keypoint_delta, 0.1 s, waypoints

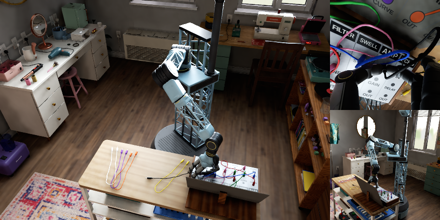R 250 1347 1013, -8 100 -5, -98 -9 -15, 5, tips 0 -17 157, 30 95 176, 0 12 159, -30 96 176. Base. Camera 1410, 0 63 77, 100 0 0

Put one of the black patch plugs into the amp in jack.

R497502500498500499509502500t500499499i500522488m500500498r500520489 B500500499
